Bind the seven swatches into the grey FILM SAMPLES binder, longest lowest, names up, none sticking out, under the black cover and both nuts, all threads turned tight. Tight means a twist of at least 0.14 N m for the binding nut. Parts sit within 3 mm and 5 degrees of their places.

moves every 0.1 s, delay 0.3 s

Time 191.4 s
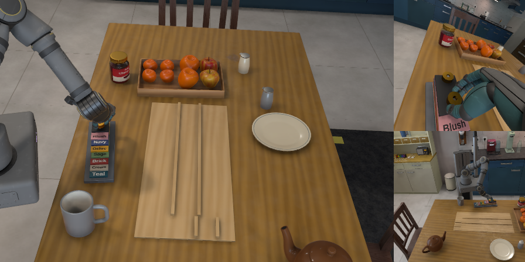C540 R436739536469593521556500583025t512520604i521557605m505558605e388639520

Rt500496500
hold
hold
hold
R501499499500497499500e498503502
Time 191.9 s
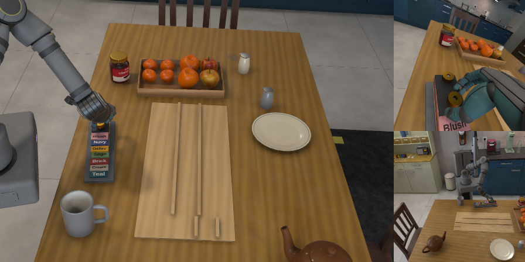C540 R436739536469593521556500583036t512515604i521564605m505564605e388639520

R500495500498483495500e498505503
R499490501496465490500e499507504
R499487502495448486500e502510505
R499488501497437484500e506513506
R499492500500431484500e510516506
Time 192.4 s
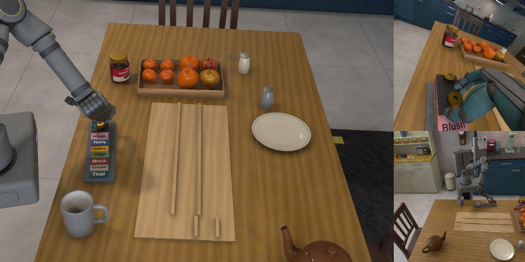C540 R436738536471594514542499591036t512515604i521564605m505564605e387641521

R499496499503429484500e511517506
R499499499506429485500e510518506
R499499499509428487500
R500500499508428492500
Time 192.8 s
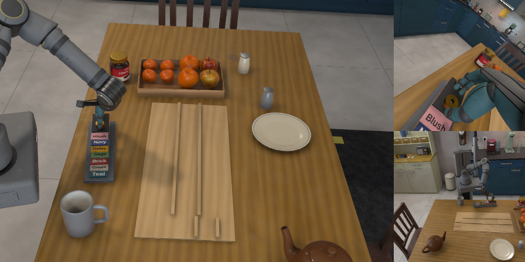C540 R436735536486599496468500595036t512515604i521564605m505564605e390645523

R500500499505428497500e507522506
R501500499502428499500
R501499499500429500500
R501499500500429500500
